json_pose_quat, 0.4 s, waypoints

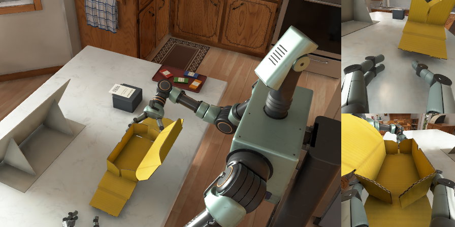R 525 -96 1040, -4 93 -38, 100 5 0, 126, tips 0 -79 142, 12 69 148, -12 67 145. L 564 293 947, 26 -90 -36, -96 -27 0, 59, tips 0 39 146, 12 -37 146, -12 -37 146. Base. Camera 58 787 2073, 27 -69 -67, -91 -41 4
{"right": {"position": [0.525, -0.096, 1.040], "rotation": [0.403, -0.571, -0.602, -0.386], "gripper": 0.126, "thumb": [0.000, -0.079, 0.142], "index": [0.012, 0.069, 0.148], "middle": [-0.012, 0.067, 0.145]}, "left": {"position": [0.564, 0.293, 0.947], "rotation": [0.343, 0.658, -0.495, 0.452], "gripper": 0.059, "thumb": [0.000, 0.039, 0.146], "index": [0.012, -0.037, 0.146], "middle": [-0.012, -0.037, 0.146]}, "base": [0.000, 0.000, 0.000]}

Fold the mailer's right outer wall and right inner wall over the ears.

{"right": {"position": [0.524, -0.096, 1.048], "rotation": [0.404, -0.571, -0.601, -0.387], "gripper": 0.115, "thumb": [0.000, -0.054, 0.150], "index": [0.012, 0.053, 0.152], "middle": [-0.012, 0.037, 0.148]}, "left": {"thumb": [0.000, 0.038, 0.146]}}
